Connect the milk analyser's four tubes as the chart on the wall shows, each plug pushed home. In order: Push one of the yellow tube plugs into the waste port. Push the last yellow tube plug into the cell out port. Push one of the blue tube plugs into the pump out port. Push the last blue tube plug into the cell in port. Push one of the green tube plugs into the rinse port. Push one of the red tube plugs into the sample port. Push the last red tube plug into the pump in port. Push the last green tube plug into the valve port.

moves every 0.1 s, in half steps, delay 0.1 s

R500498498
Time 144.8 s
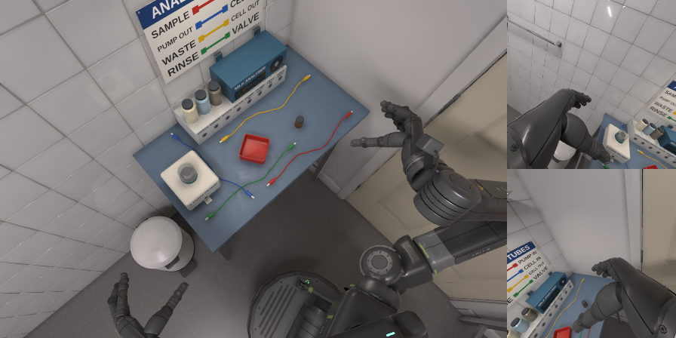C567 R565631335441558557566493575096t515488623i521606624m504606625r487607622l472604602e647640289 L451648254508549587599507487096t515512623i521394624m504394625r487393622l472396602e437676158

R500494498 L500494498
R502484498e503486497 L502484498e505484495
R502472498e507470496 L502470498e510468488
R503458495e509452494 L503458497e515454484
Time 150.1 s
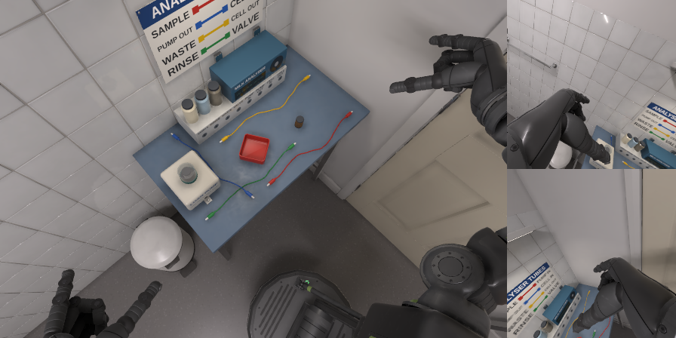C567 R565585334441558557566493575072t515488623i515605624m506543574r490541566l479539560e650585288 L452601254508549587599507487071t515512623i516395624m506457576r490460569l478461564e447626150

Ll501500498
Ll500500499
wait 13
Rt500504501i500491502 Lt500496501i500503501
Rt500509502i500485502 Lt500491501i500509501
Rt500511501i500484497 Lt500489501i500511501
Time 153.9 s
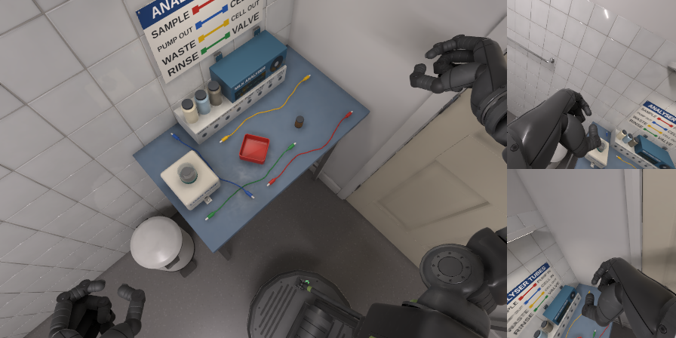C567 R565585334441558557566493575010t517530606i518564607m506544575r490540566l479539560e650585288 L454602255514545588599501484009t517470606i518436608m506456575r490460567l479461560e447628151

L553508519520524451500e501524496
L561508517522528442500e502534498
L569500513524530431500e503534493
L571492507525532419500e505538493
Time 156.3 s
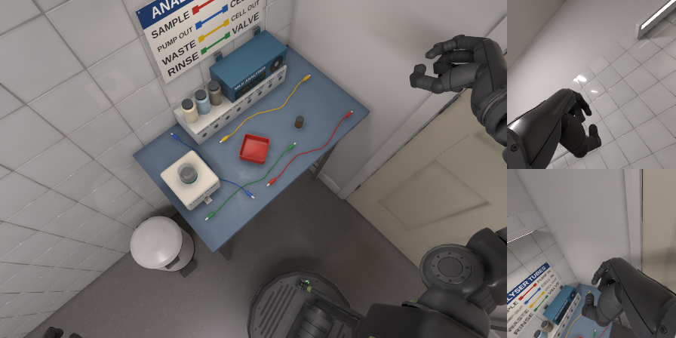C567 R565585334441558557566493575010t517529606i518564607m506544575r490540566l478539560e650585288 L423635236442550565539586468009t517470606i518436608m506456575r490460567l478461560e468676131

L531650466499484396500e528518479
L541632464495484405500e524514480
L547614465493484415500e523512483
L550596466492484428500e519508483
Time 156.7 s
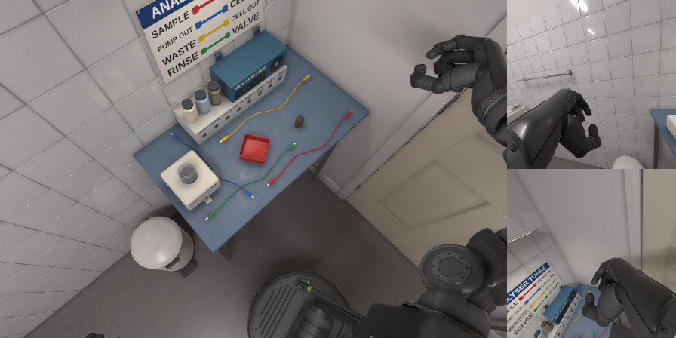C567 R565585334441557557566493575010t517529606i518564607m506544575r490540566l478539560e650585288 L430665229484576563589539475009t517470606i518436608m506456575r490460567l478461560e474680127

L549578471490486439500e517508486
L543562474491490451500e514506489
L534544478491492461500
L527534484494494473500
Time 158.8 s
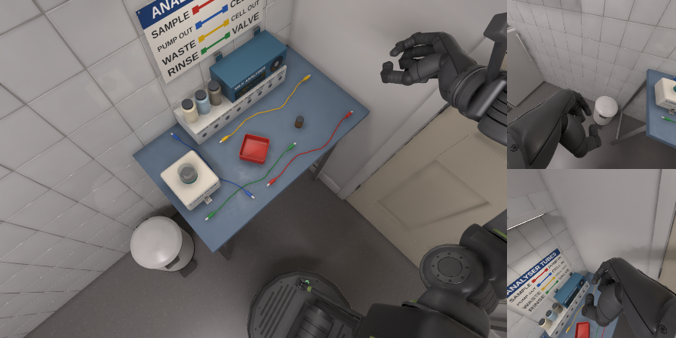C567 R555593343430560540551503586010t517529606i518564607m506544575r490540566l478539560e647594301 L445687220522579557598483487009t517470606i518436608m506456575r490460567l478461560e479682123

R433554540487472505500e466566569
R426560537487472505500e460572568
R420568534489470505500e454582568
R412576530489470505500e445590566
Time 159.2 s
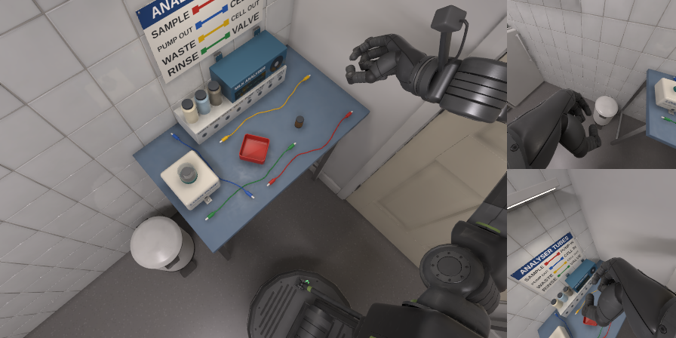C567 R542604349423560520534512593010t517529606i518564607m506544575r490540566l478539560e641607314 L445687220522580557598483487009t517470606i518436608m506456575r490460567l478461560e479682123

R407582525491468504500e438594561
R403590517491470504500e434598552
R398594511493470504500
R393602499495470503500
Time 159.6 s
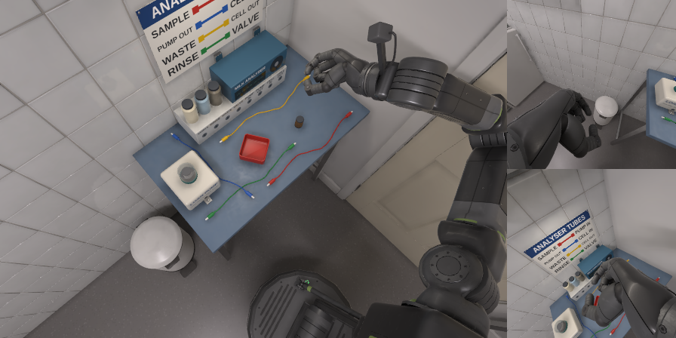C567 R524621353419558499513519597010t517529606i518564607m506544575r490540566l478539560e630625326 L445687220522580557598483487009t517470606i518436608m506456575r490460567l478461560e479682123

R391604488497470503500e417606523
R390608473497470503500e412612511
R389608461496472501500e410610502
R391608453500472500500e414602491
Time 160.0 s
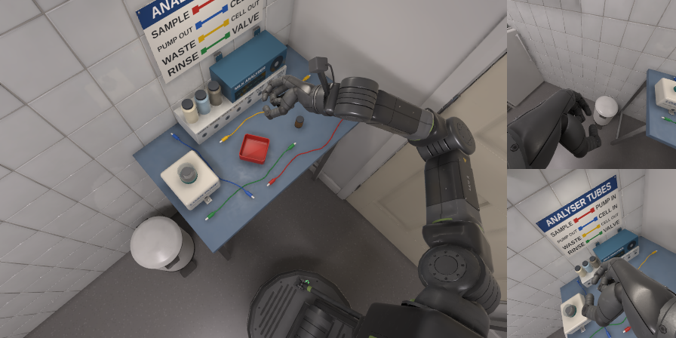C567 R503641350420557480492523597010t517529606i518564607m506544575r490540566l478539560e614646331 L445687220522580557598483487009t517470606i518436608m506456575r490460567l478461560e479682123

R400608447506476499500e417600478
R410614446509480496500e421600466
R423616448514486491500e427596457
R433616449518488488500e433590447
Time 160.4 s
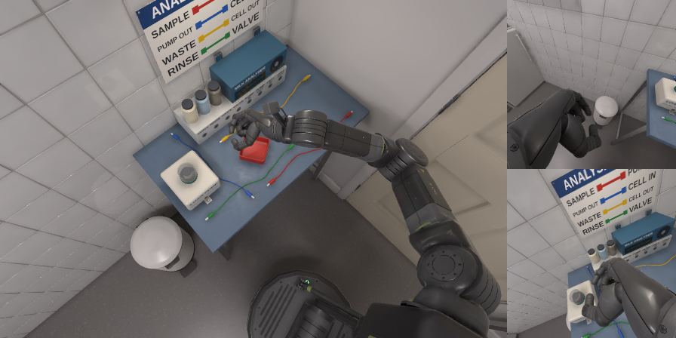C567 R484664340425559470477520595010t517529606i518564607m506544575r490540566l478539560e597666328 L445687220522580557598483487009t517470606i518436608m506456575r490460567l478461560e479682123

R441614446519490485500e439584440
R450604441517490486500e447576436
R455594438518490488500e453568437
R462580439516492488500e459560437
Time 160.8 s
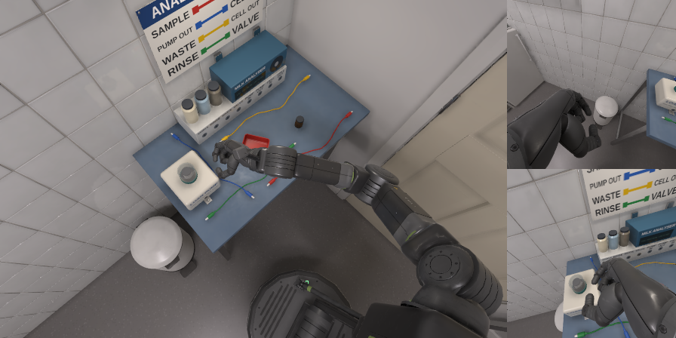C567 R473686329434570472471511595010t517529606i518564607m506544575r490540566l478539560e585682317 L445687220522580557598483487009t517470606i518436608m506456575r490460567l478461560e479682123

R468570441514492489500e464550440
R473558444512492491500e469542443
R479550451510494492500e476534448
R484538456509494494500e480528455
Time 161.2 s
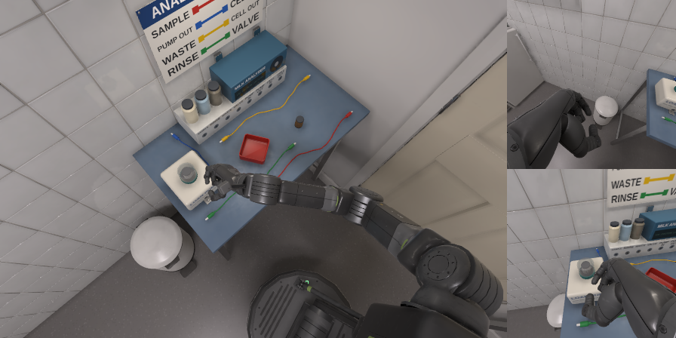C567 R467700318440576476466504594010t517529606i518564607m506544575r490540566l478539560e578693305 L445687220522579557598482487009t517470606i518436608m506456575r490460567l478461560e479682123

R488528466509496494500e486520464
R492520473505496497500e490516474
R495510485503498497500
R498506492
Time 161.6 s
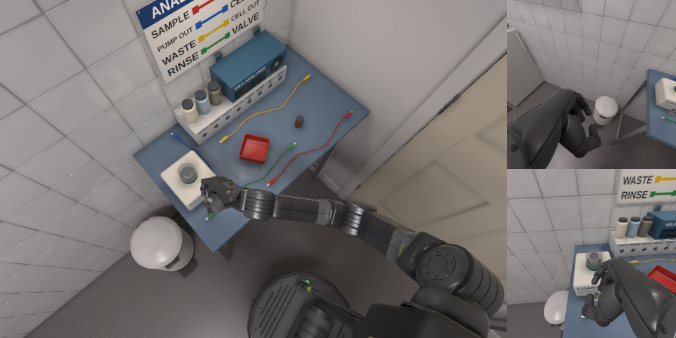C567 R464705312444580478464500593010t517529606i518564607m506544575r490540566l478539560e574697298 L445687220522579557598482487009t517470606i518436608m506456575r490460567l478461560e479682123

hold
hold
R502498502
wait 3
R504498501
R505498503
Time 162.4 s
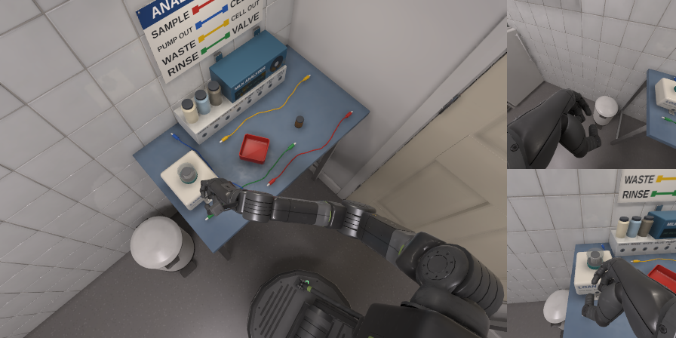C567 R464706311444580478464500593010t517529606i518564607m506544575r490540566l478539560e574698297 L445687220522579557598483487009t517470606i518436608m506456575r490460567l478461560e479682123

hold
R502498502
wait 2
B501499499
B505493496
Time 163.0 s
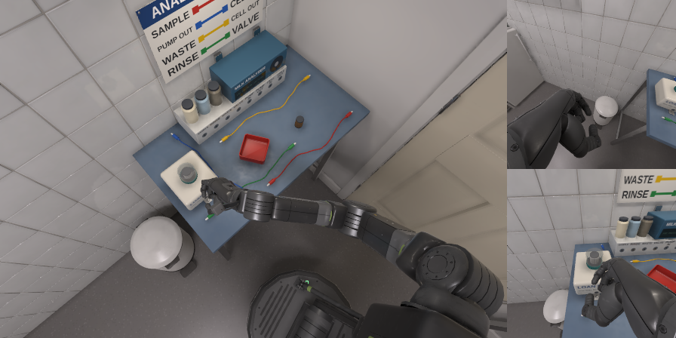C567 R465705312444580478464500593010t517529606i518564607m506544575r490540566l478539560e574697297 L445687220522579557598482487009t517470606i518436608m506456575r490460567l478461560e479682123

B512482491
B519470486
L501498514498500500500 B525460481
B530453477
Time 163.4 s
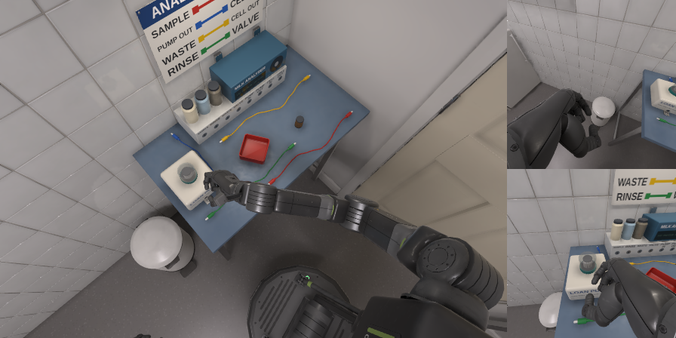C567 R467705320443580480466499594010t517529606i518564607m506544575r490540566l478539560e577697305 L445687229523579557597483484009t517470606i518436608m506456575r490460567l478461560e477682133

B533448474
B534447474
B533448474
B531451475
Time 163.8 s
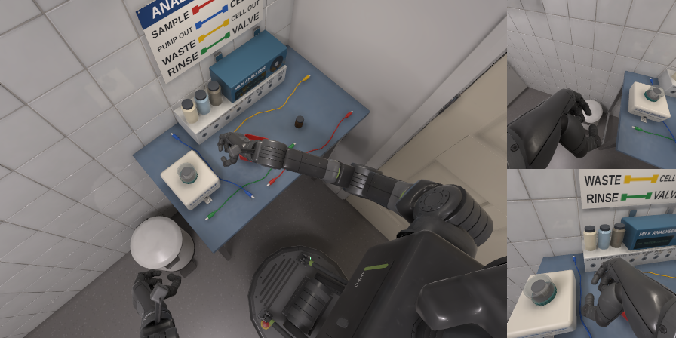C567 R476706354442580483473500596010t517529606i518564607m506544575r490540566l478539560e584697328 L447687265527580554596483478009t517470606i518436608m506456575r490460567l478461560e472682164

B528456478
B523465483
B516476488
B508487493
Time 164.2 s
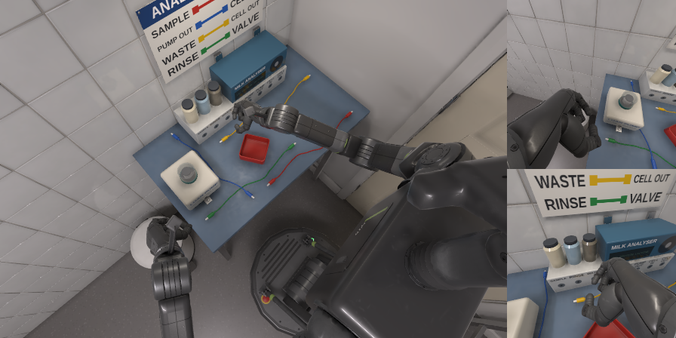C567 R486706382441580487479501598010t517529606i518564607m506544575r490540566l478539560e592697349 L452687295531580552594483471009t517470606i518436608m506456575r490460567l478461560e470682192

hold
hold
hold
hold
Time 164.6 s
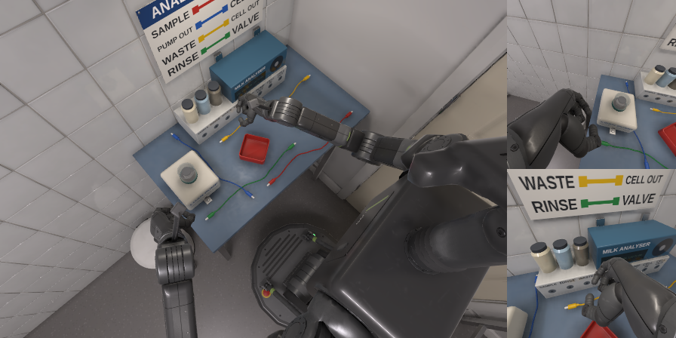C567 R488705386441580488480500598010t517529606i518564607m506544575r490540566l478539560e594698352 L453687299531580552594483470009t517470606i518436608m506456575r490460567l478461560e470681197

hold
hold
hold
hold
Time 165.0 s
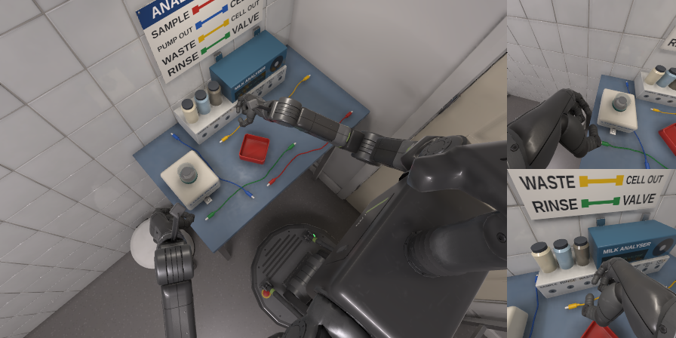C567 R488706386441580488481500598010t517529606i518564607m506544575r490540566l478539560e594697353 L453687300531580552594483470009t517470606i518436608m506456575r490460567l478461560e470682197

R502498498
hold
hold
R496522499501500496500
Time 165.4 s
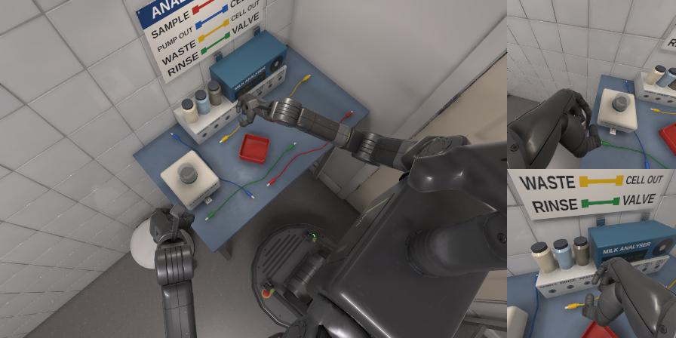C567 R488705386441580488480500598010t517529606i518564607m506544575r490540566l478539560e594698353 L453687299531580552594483470009t517470606i518436608m506456575r490460567l478461560e470682197

R487548499502500491500
R479578497503500487500
R476592495504500483500
R478584495503500485500
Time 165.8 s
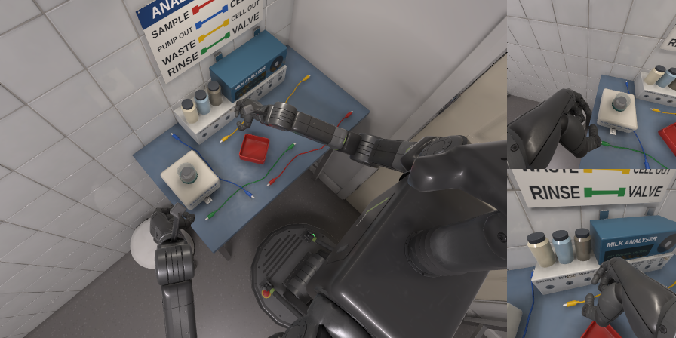C567 R486714386445583489480500598010t517529606i518564607m506544575r490540566l478539560e592698351 L453687299531580552594483470009t517470606i518436608m506456575r490460567l478461560e470682197

R485560495504500489500
R494530499
hold
R502500502500500500500
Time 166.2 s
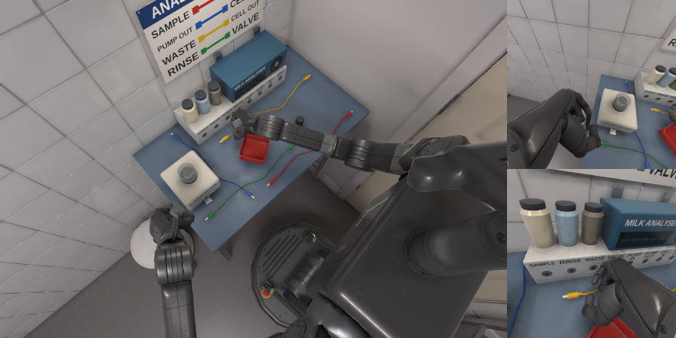C567 R483727385452587491480500598010t517529606i518564607m506544575r490540566l478539560e587700348 L453687299531580552594483470009t517470606i518436608m506456575r490460567l478461560e470682197

hold
hold
R494512499
R485526499e485498499
R479542497500500498500
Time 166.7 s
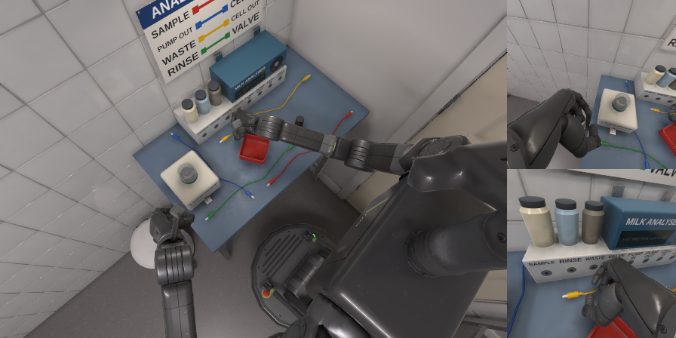C567 R483728385452587491480500598010t517529606i518564607m506544575r490540566l478539560e587700347 L453687299531580552594483470009t517470606i518436608m506456575r490460567l478461560e470682197

R479546497
R487540495
R493526497
R500512500
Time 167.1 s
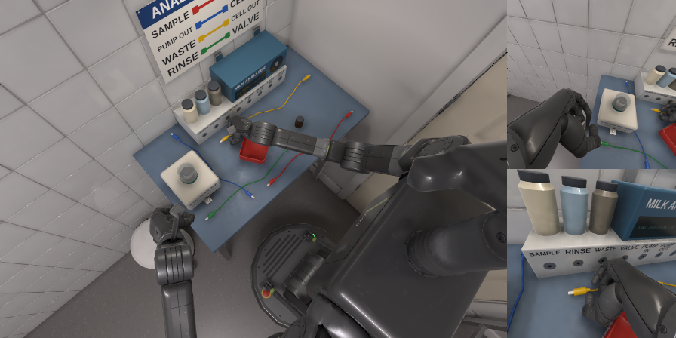C567 R478737384453588490480500598010t517529606i518564607m506544575r490540566l478539560e583700346 L453687299531580552594483470009t517470606i518436608m506456575r490460567l478461560e470682197

R502508500498502500500
hold
hold
R505502495t500499501
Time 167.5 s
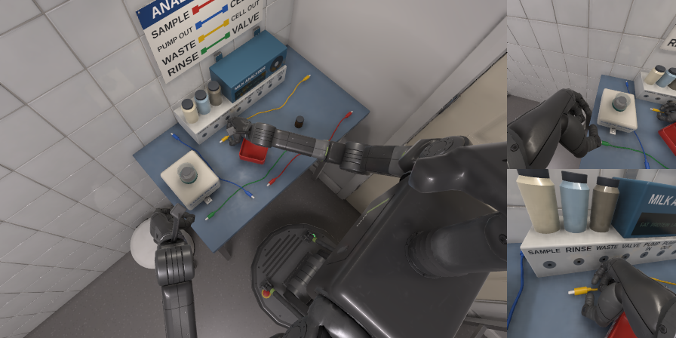C567 R478737384453588491481500598010t518530606i518564607m506544575r490540566l478539560e583700345 L453687299531580552594483470009t517470606i518436608m506456575r490460567l478461560e470682197

R510498490
R515498486
R515496486
R512484491500494500500
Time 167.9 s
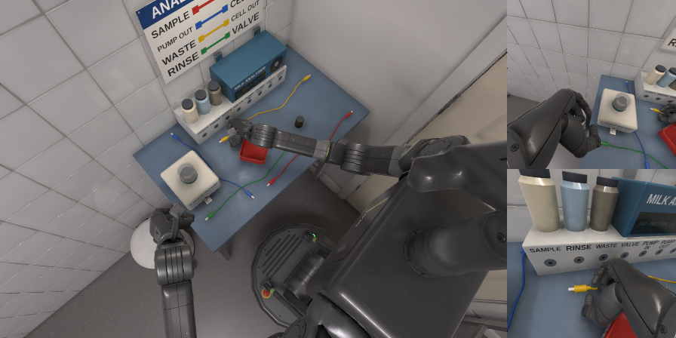C567 R479737383453588491481500598011t518529607i518564607m506544575r490540566l478539560e584700345 L453687299531580552594483470009t517470606i518436608m506456575r490460567l478461560e470682197

R507470496500488500500
R507460503500476502500
R507460503498466502500
R509466502498460500500e531472557
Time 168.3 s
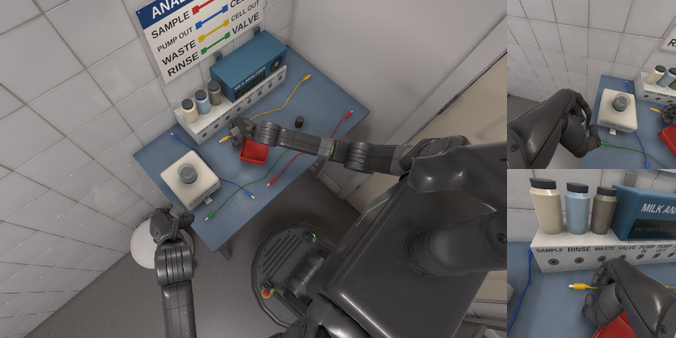C567 R481733381454588487473500596011t518529607i518564607m506544575r490540566l478539560e587700347 L453687299531580552594483470009t517470606i518436608m506456575r490460567l478461560e470682197

R509472502500460500500e529468555
R509482502500466500500
R506486501500474500500
hold
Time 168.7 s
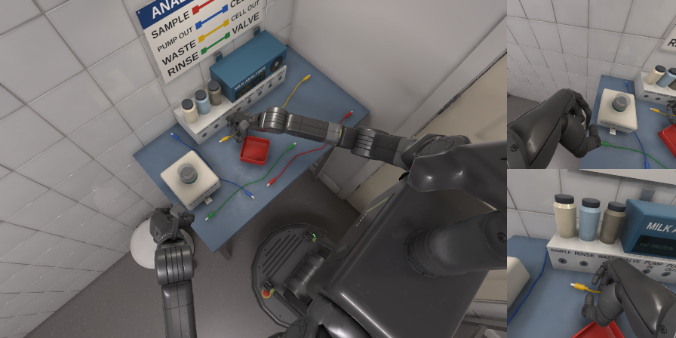C567 R483727381459588476450500586011t518529607i518564607m506544575r490540566l478539560e593694357 L453687299531580552594483470009t517470606i518436608m506456575r490460567l478461560e470682197

hold
hold
hold
R496502499498504502500
R491508498498512502500
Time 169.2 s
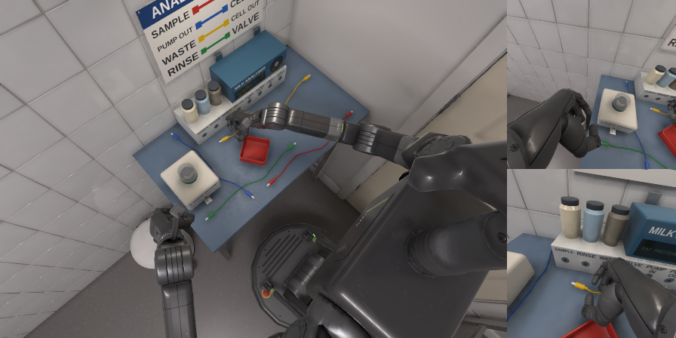C567 R483727381460588473445500583011t518529607i518564607m506544575r490540566l478539560e593693359 L453687299531580552594483470009t517470606i518436608m506456575r490460567l478461560e470682197

R483518496498520502500
R477526497498526502500
R474536495499526504500
R476540495499524504500
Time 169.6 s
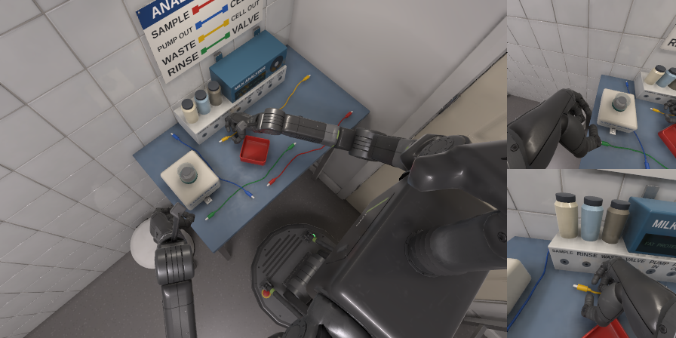C567 R480730381456587477454501589011t518529607i518564607m506544575r490540566l478539560e590696354 L453687299531580552594483470009t517470606i518436608m506456575r490460567l478461560e470682197

R485536495500516502500
R491524498
R498512500
R500504500
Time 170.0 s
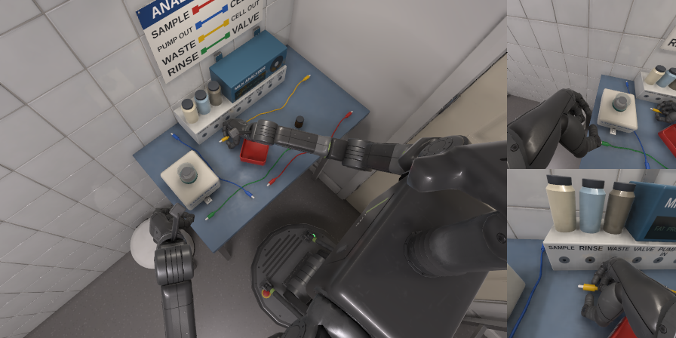C567 R476737380452586482465500594011t518529607i518564607m506544575r490540566l478539560e585699348 L453687299531580552594483470009t517470606i518436608m506456575r490460567l478461560e470682197

hold
hold
Rt499505500i500496501
R502500500498500502500
Ri500495500
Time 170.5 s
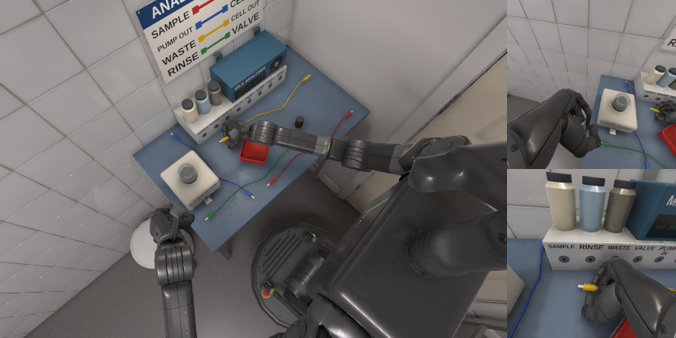C567 R476737380452586482465500594008t518531607i518563608m506543575r490540566l478539560e584699347 L453687299531580552594483470009t517470606i518436608m506456575r490460567l478461560e470682197

R502500500500500500500t500503500i501495500
Ri501495500
R502498500500500500500t500499499i500497499
R504490499498504500500t501507496i502491495m500500497r500500498l500500498
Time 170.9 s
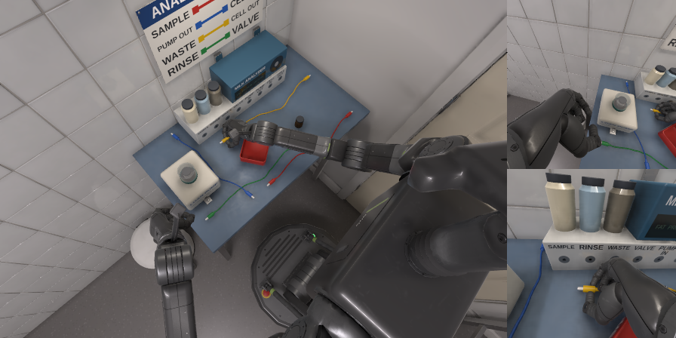C567 R476737380452586482465500594003t517533607i518559609m506543575r490540566l478539560e585699347 L453687299531580552594483470009t517470606i518436608m506456575r490460567l478461560e470682197

R506476501498510498500t502513493i503486492r500500497l501500497
R512458499498518498500t501509496i502491496m500500497
R518448500496526499500t500506497i501495497m500500497r500500497l501501497
R522452499496534499500t500506497m500500497r500500497e495506485
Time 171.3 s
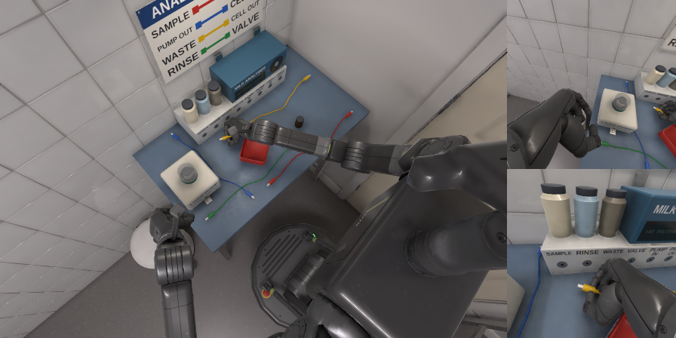C567 R477732380451586485473502596001t518534606i519556607m506543571r490540563l479539557e584700346 L453687299531580552594483470009t517470606i518436608m506456575r490460567l478461560e470682197

R524458499494538499500t500508496i501493496m500500497l500500498e492502493
R524470499494538499500t501509495i502491495m500500497r500500497l500500498e494498501
R524478499494538499500t501511494i502490494m500500497l500500498e493496506
R524486499494538499500t501512494i502489494m500500497r500501497l500501498e492494508
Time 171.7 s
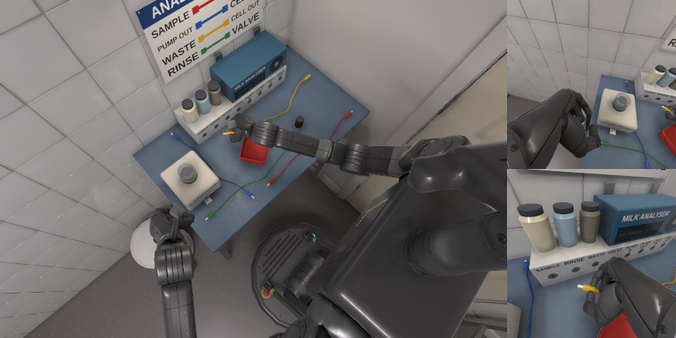C567 R481725380449586494498506600001t518534606i519556607m506544567r490540560l479540554e583700344 L453687299531580552594483470009t517470606i518436608m506456575r490460567l478461560e470682197

R524490499494538501500t501508496i501492496m500500497l500501498e492494508
R522494499494538501500t500505497i501494497m500500497l500501498e490492508
R522498499494538501500t500506497m500501498r499501499e488492509
R520498500494538501500l500501499e485492507
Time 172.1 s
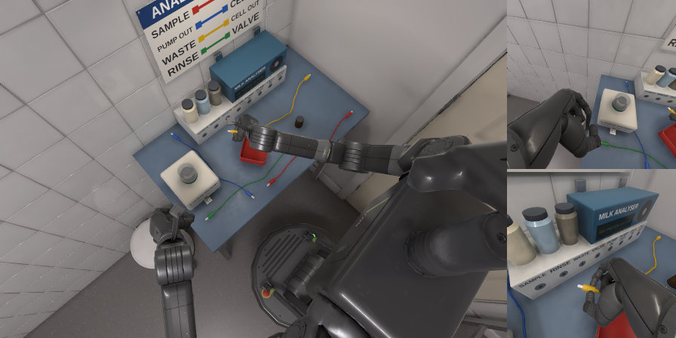C567 R486723380448585504524510597001t518534606i519556607m506544564r490541557l478541552e582699346 L453687299531580552594483470009t517470606i518436608m506456575r490460567l478461560e470682197

R519500502494538501500m500501499r500501499e481496498
R517502504494538501500
R514504507494538501500
R508504510494538501500r499502499
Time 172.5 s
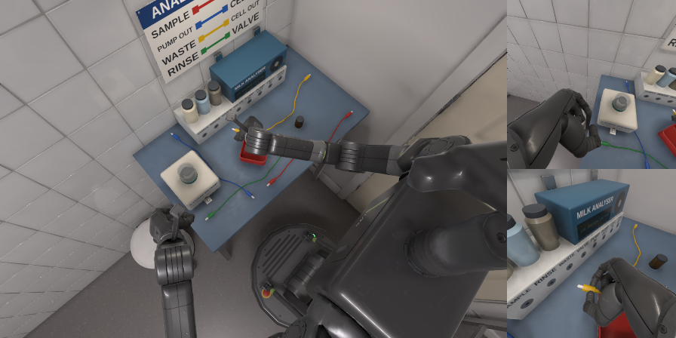C567 R489724381449585514547514587002t518534606i519557607m506545563r490542556l478542551e578698346 L453687299531580552594483470009t517470606i518436608m506456575r490460567l478461560e470682197

R503506516494538499500
R495510524494536499500
R488514527493534497500
R482514529495526497500
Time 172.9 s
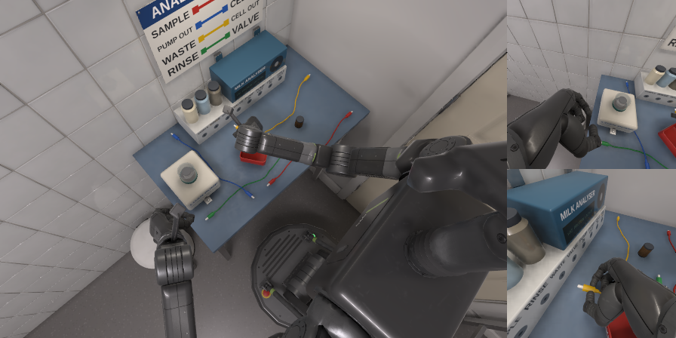C567 R489726385454586523567517572002t518534606i519557607m506545562r489543556l478542551e571697342 L453687299531580552594483470009t517470606i518436608m506456575r490460567l478461560e470682197

R482512522495516497500
R491506514
hold
hold
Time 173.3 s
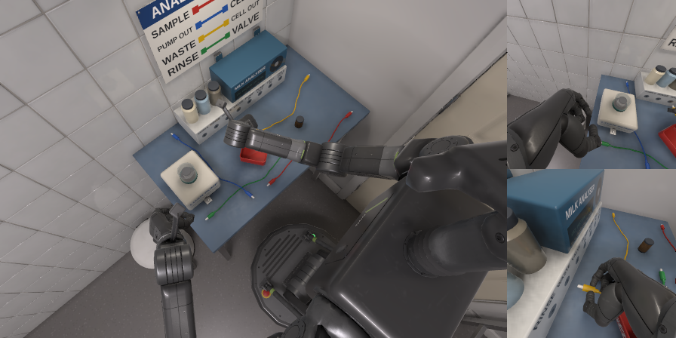C567 R486728389458587525574518564002t518534606i519557607m506545562r489543556l478542551e563694341 L452687299531580552594483470009t517470606i518436608m506456575r490460567l478461560e470682197

hold
hold
R499500504500504500500
R494502510498508498500
R489504517497510497500
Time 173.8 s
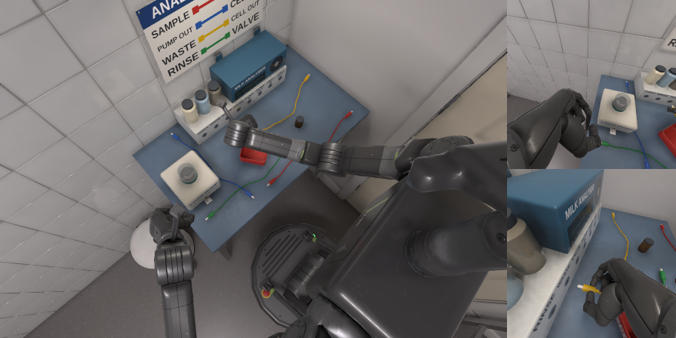C567 R486728389458587525575518563002t518534606i519557607m506545562r489543556l478542551e562693341 L453687299531580552594483470009t517470606i518436608m506456575r490460567l478461560e470682197

R486504520497512497500
R489504515497510497500e472476512
R492502512498508498500e481478515
R496500509e489482517
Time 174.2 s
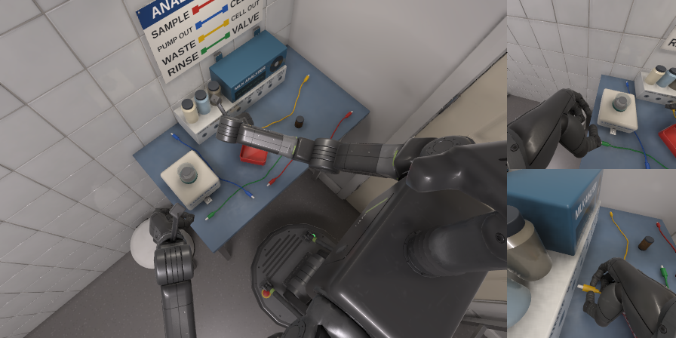C567 R483729392462589526580517558002t518534606i519557607m506545562r489543556l478542551e557689342 L452687299531580552594483470009t517470606i518436608m506456575r490460567l478461560e470682197

R496498509e492486512
R496498509e494488510
R495498507
R493494506
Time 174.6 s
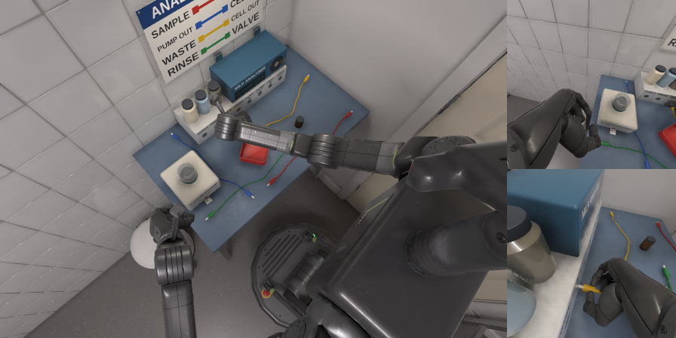C567 R482730394462589527581517557002t518534606i519557607m506545562r489543556l478542551e555686345 L453687299531580552594483470009t517470606i518436608m506456575r490460567l478461560e470682197

R493494506
Rt502507496i501493496
Rt502509495i501491495
Rt503510495i502490495
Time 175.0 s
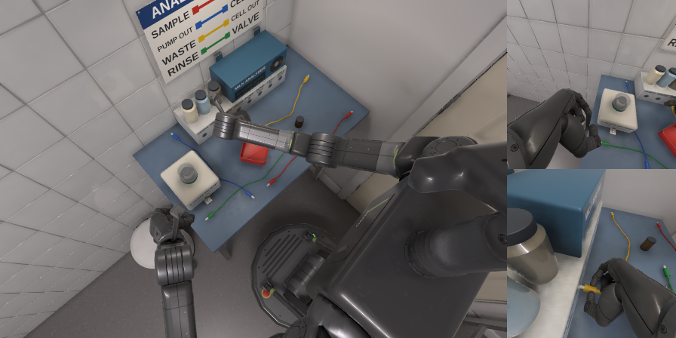C567 R481729395463589527581517556002t517535606i519557607m506545562r489543556l478542551e554685345 L453687299531580552594483470009t517470606i518436608m506456575r490460567l478461560e470682197

Rt503512494i502489494
Rt503513493i502487493
Rt503514493i501486492
hold
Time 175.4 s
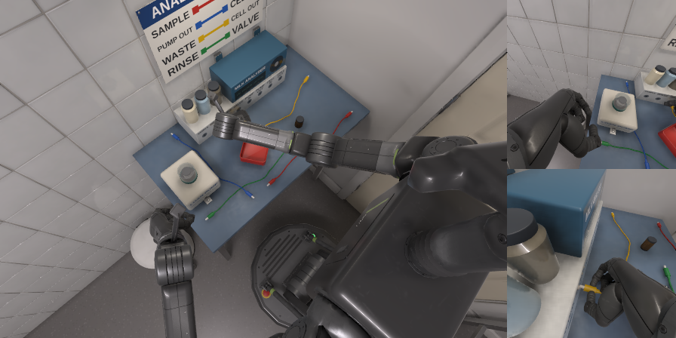C567 R481729395463589527581517557001t517535606i520557607m506545562r489543556l478542551e554685345 L453687299531580552594483470009t517470606i518436608m506456575r490460567l478461560e470682197

R495496505t505522486i504479485m500500501r500500501
R492496508t506530476i506473475
R486494509e486482511
R479494509t507532475i508471474e482476512
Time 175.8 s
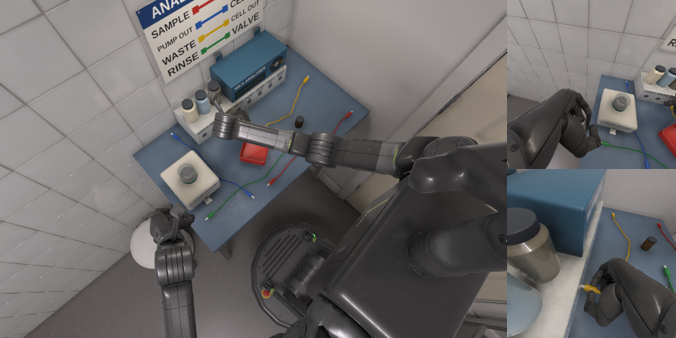C567 R480729395463589526581517557000t517536605i519557607m506545563r490543556l478542551e553684345 L453687299531580552594483470009t517470606i518436608m506456575r490460567l478461560e470682197

R485494514t506530476i508470473m500500499r500500499e484478512
R495494524t507529477e494488512
R495494526
R485494516
